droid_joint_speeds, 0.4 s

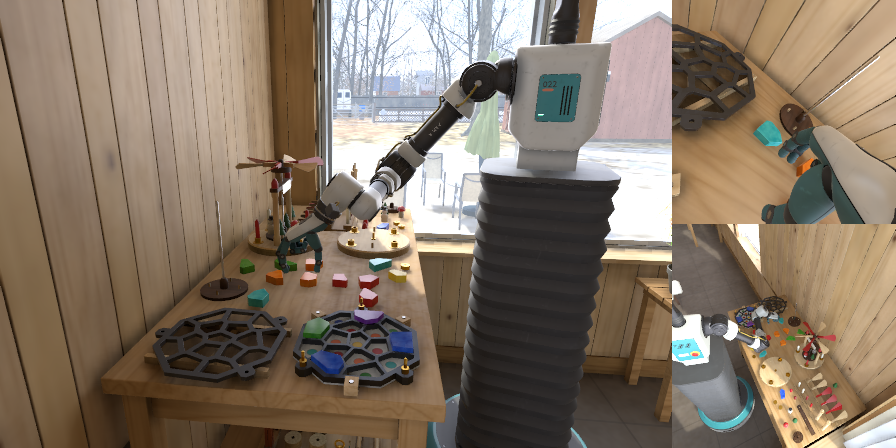R joints -7 41 96 5 -79 80, 364 -547 87, 0 0 -100, 31 -95 0, 61, tips 15 9 125, 24 84 126, 6 85 125, -10 40 66, -21 39 59. Torso joints 461. Base. Camera 1229 -103 489, -89 -36 -29, -37 93 0

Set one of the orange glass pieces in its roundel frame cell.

[-0.43, 0.46, -0.13, 0.37, 0.65, 0.03, 0.36, 0.000, 0.000, 0.000, 0.000, 0.000, 0.000, 0.000, 0.000, 0.000, 0.000, 0.000, 0.000, 0.000, 0.000, 0.000, 0.000, 0.000, 0.000, 0.000]
